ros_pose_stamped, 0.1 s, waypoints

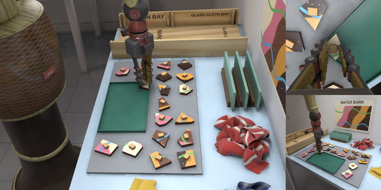R 481 176 49, 0 0 -100, -35 -93 0, 22. Camera 970 -654 768, -40 66 -64, 89 45 -9
pose: {position: {x: 0.4806, y: 0.1758, z: 0.0487}, orientation: {x: 0.984, y: -0.180, z: 0.000, w: 0.000}}
gripper: {position: 0.0217}

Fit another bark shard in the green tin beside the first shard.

pose: {position: {x: 0.4808, y: 0.1762, z: 0.0576}, orientation: {x: 0.983, y: -0.185, z: 0.002, w: 0.001}}
